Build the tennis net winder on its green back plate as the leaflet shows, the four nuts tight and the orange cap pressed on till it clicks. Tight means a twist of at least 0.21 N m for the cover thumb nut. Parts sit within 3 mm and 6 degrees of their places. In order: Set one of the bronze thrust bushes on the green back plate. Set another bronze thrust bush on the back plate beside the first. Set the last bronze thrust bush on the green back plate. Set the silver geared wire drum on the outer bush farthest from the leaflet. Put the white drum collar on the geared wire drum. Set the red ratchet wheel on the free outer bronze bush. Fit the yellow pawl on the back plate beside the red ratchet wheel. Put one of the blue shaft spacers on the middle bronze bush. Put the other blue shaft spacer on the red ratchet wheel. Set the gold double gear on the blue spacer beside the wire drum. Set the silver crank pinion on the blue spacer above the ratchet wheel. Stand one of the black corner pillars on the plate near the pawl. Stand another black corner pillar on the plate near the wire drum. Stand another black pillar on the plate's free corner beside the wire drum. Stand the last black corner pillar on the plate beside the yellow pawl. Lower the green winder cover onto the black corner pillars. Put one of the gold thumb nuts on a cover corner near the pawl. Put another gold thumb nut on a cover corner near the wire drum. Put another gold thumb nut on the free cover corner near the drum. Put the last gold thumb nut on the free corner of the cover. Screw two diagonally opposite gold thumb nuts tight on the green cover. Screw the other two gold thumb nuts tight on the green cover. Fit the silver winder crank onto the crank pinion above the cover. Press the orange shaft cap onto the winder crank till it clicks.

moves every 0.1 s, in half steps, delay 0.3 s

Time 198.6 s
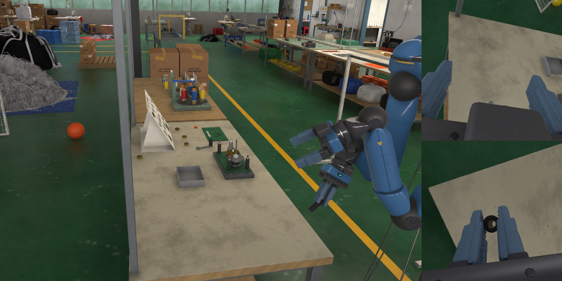C521 R604660517455584469412452498018e685657572 L570603494418554517504475597094e655642476

B496440500
B497439500
B497439500
B496438500
B496438500
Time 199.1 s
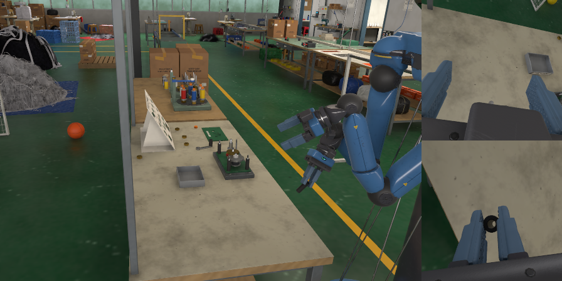C521 R600660550455584469412452498018e681657605 L566603527418554517504475597094e651642509

B496439500
B496439500
B496439500
B497439500
B496439500
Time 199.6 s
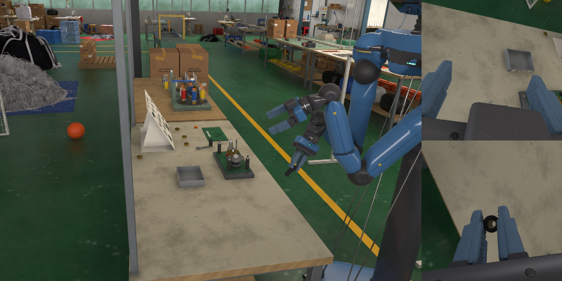C521 R595660584455584469412452498018e676657639 L561603561418554517504475597094e647642543

B496440500
B496441500
B497442501
B497444501
B497445500
